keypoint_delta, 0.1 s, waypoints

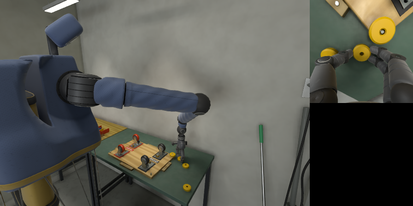R 216 802 1173, 0 100 0, -10 0 99, 43, tips 0 -34 176, 15 32 178, -15 31 178. Base. Camera 826, 0 26 97, 100 1 0

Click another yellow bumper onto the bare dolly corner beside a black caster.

R500500501498499514501500482t500532488i500476493m500477493 B500500500
